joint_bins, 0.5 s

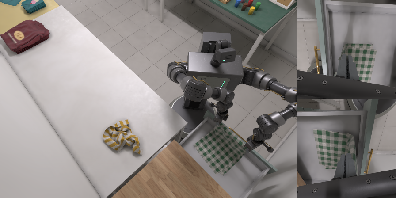R joints 129 -12 -104 117 -56 13 160, 361 75 898, 17 7 -98, -86 49 -12, 2. L joints 126 33 -125 114 -64 10 22, 531 261 898, 21 1 -98, 56 -82 11, 3. Torso joints 583. Base. Camera 930 -300 2197, -48 -9 -88, -12 99 -3

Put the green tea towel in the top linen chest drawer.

117 140 108 129 132 115 86 8 111 99 126 89 130 141 101 0 129 128 128 128
